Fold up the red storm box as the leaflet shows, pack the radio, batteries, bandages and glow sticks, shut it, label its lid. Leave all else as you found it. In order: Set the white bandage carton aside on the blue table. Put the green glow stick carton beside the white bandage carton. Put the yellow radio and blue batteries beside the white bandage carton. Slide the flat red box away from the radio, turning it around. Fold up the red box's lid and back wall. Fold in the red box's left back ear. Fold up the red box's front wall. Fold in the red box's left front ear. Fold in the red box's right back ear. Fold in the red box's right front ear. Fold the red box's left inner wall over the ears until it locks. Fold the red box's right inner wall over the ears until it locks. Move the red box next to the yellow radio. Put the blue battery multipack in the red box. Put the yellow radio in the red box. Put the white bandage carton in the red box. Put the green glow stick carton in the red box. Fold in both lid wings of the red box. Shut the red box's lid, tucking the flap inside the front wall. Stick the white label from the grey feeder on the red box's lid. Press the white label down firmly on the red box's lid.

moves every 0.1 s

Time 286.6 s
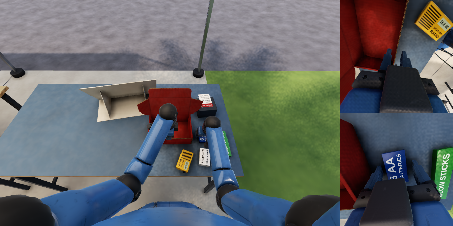C554 R550712359500598521600500500082e552652267 L497686347502600506501506400028e461648275 E500554

R500497500 L463494499502495489500
R498484500 L455492499502494486500
R497469500 L454492499503493486500
R497457500 L454492498503493486500
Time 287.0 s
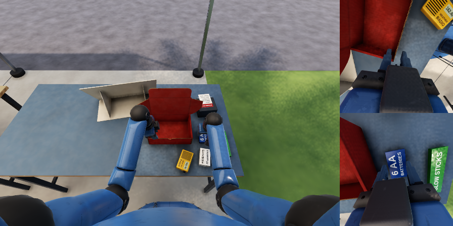C554 R550703360500598521600500500052e553652267 L477683346521597511513509401028e451651267 E500554

R497451501 L455492499503494486500
R494459501 L455492499503494487500
R488472501 L455492499502493487500
R478483502 L455492499502493486500
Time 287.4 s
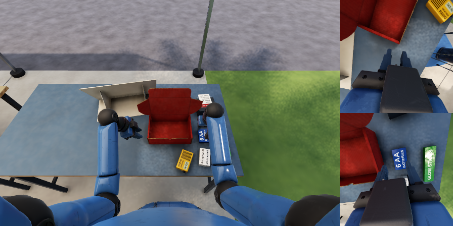C554 R545687360500598521600500500052e551651270 L457679346540590518524509403028e444653261 E500554

R468491503 L455491500503494487500
R458497504 L459492500502494488500
R449500505 L466493500502495490500
R446502505 L481496500
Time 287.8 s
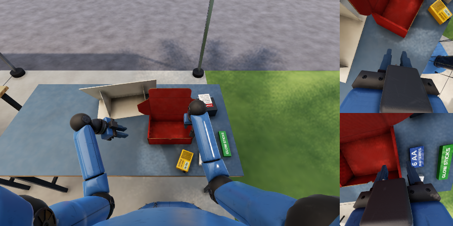C554 R526686362501598521600499500052e546649274 L441676346553581525533507406028e439653261 E500554

R446502504 L494499500500499499500
R446502504
R446502505 L501500500
R449501504
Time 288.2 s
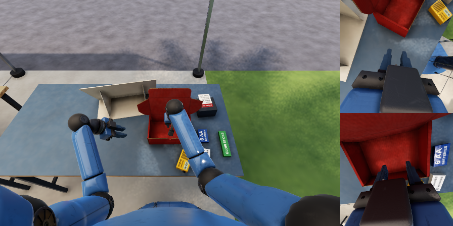C554 R502687364501598521600499500052e537646280 L440676346553581525534507406028e438653261 E500554

R455501504
R473500502
hold
R501500500
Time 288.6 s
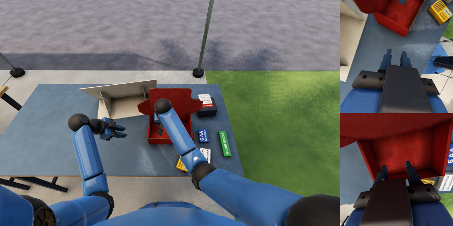C554 R492687364501598521600499500052e531643284 L440676346553581525534507406028e439653261 E500554

hold
R504500499500500501530
R521500496
R540500494
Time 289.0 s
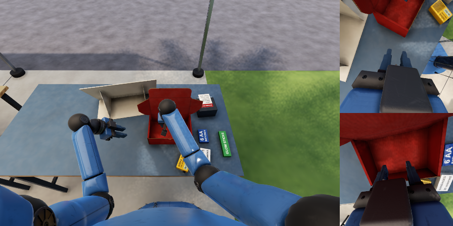C554 R499687363500598521600500500052e534644282 L440676346553581525534507406028e439653261 E500554

R548500492
R550499491
R549499492
R548500492
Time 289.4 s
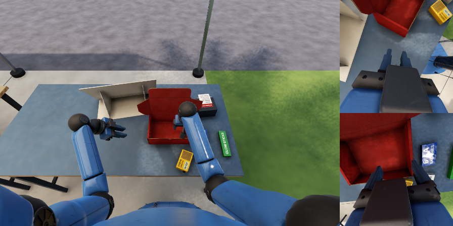C554 R520687360499598521600501500082e543649275 L440676346553581525534507406028e438653261 E500554

R548500492
R548500492
R548503492
R545506492
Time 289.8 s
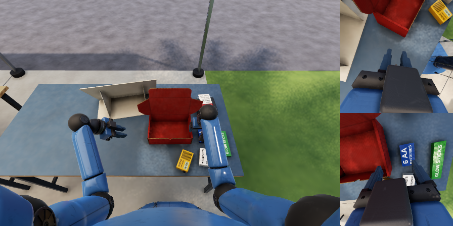C554 R541688357499598521600501501082e550651268 L440676346553581525534507406028e439653261 E500554

R533511494
R521518497
R511526499
R506530499
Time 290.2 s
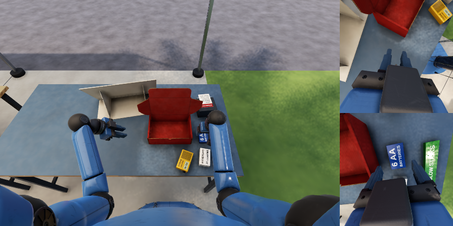C554 R550697355499598521600501500082e553652264 L440676346553581525534507406028e438653261 E500554

R503520499
hold
hold
hold
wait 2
